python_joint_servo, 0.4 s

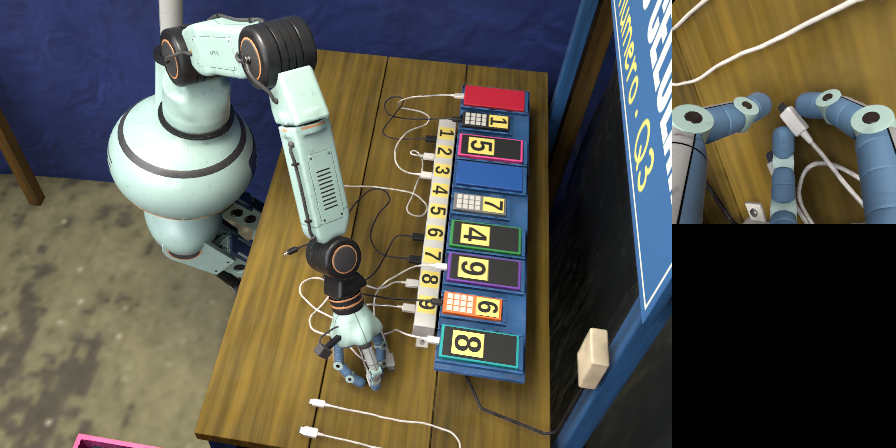R joints 67 48 94 88 4 102, 217 -639 19, 18 -54 -82, -23 79 -56, 22, tips 0 -19 147, 17 9 146, -17 9 146. Torso joints 243. Base. Camera 81 -1226 1232, 8 61 -78, 99 -15 -1
arm.servo_j([1.172, 0.838, 1.637, 1.539, 0.078, 1.788])
arm.gripper.move(0.022)
arm.move_thumb(0.000, -0.019, 0.147)
arm.move_index(0.017, 0.009, 0.146)
arm.move_middle(-0.017, 0.009, 0.146)
torso.move(0.243)
base.move(0.000, 0.000, 0.000)

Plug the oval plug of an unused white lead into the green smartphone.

arm.servo_j([1.140, 0.828, 1.658, 1.596, 0.003, 1.814])
arm.gripper.move(0.025)
arm.move_thumb(0.000, -0.020, 0.147)
arm.move_index(0.019, 0.012, 0.147)
arm.move_middle(-0.017, 0.011, 0.147)
